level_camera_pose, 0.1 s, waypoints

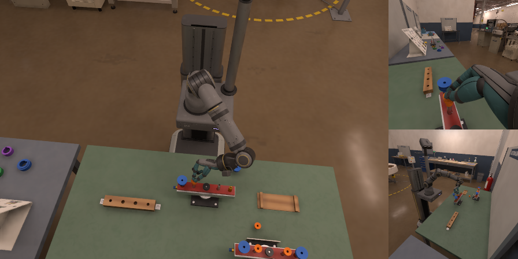R 16 933 380, -50 70 -52, -74 -2 68, 0, tips 13 33 105, 14 43 106, 5 36 62. Base. Camera 1109, 1 84 55, 100 -1 0
R504733345450570448426498568000t500500500i500500500m500500500 B500500500

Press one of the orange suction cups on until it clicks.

R504733345450570448426498568001t501509497i502490497m500500498
